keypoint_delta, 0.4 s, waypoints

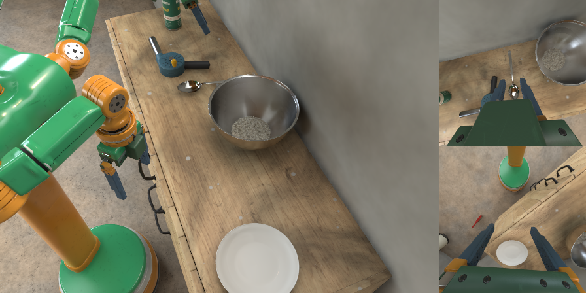R -175 625 397, 0 100 0, 40 0 92, 80. L -44 628 914, 37 92 8, 22 -1 -97, 32. Camera 878, 0 80 60, 100 0 0

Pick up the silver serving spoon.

R500601500 L504604505506497505503497504
